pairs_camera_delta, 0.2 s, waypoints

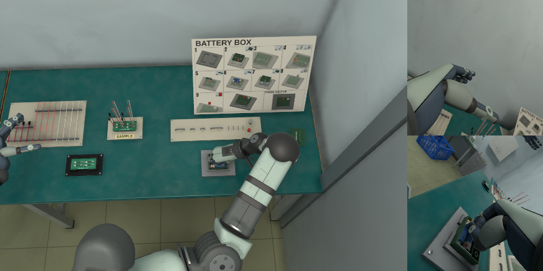R 44 101 1316, -23 40 89, -97 -5 -23, 0, tips 18 37 67, 15 39 104, 5 37 62, -9 34 55. L -458 -10 975, 80 -51 32, 58 79 -20, 81, tips 13 10 103, 18 -89 104, 3 -89 105, -11 -90 102. Base. Camera 1279, 0 -40 -92

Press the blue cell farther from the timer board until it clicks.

R: position x=+0 y=-11 z=-4 rotation rx=-0.3 ry=+0.7 rz=+0.5 thumb thumb_x=+0 thumb_y=+0 thumb_z=+0 index index_x=+0 index_y=+3 index_z=+1 middle middle_x=+0 middle_y=+0 middle_z=+0 ring ring_x=+0 ring_y=+0 ring_z=+0 | L: position x=+2 y=-2 z=+1 rotation rx=+0.0 ry=-0.1 rz=+0.0 | base forward=+1 left=+0 turn_left=+0.0
